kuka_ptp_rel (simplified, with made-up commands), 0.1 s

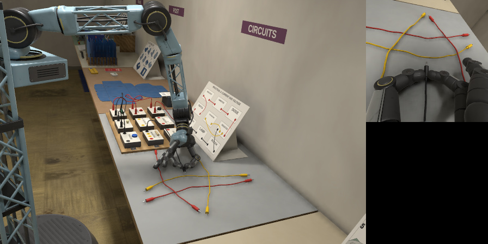R joints 38 78 9 88 -75 63 -117, 468 -502 11, -55 -57 -61, -79 59 16, 4, tips 0 -16 158, 30 94 176, 0 11 161, -30 117 164. Torso joints 707. Base. Camera -431 -1201 712, 72 58 -39, 65 -75 8

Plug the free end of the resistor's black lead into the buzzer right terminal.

PTP_REL {A1 0.60, A2 -2.26, A3 0.36, A4 2.65, A5 -0.47, A6 -1.12, A7 0.34}
GRIP(0.0)
SET_middle({middle_x 0.0, middle_y -0.6, middle_z -1.0})
SET_ring({ring_x 0.0, ring_y -2.4, ring_z 1.5})
